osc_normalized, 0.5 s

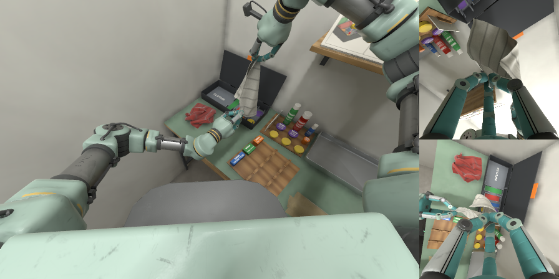R 618 -198 1227, 42 11 -90, 47 -87 11, 0, tips 0 -5 148, 6 3 148, -9 7 148. L 536 -157 1025, 70 -71 -2, 71 70 3, 1, tips 0 6 148, 7 -6 148, -7 -5 149. Base. Head -3 56. Camera 98 -5 1492, 55 -3 -83, -5 -100 0

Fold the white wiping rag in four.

[-0.008, -0.079, -0.129, 0.062, 0.031, -0.030, 0.37, 0.000, 0.000, 0.000, 0.000, 0.000, 0.000, 0.000, 0.000, 0.000, -0.201, 0.182, 0.095, 0.316, 0.246, 0.048, 0.40, 0.000, 0.000, 0.000, 0.000, 0.000, 0.000, 0.000, 0.000, 0.000, 0.000, 0.000, 0.000, 0.000, 0.000]
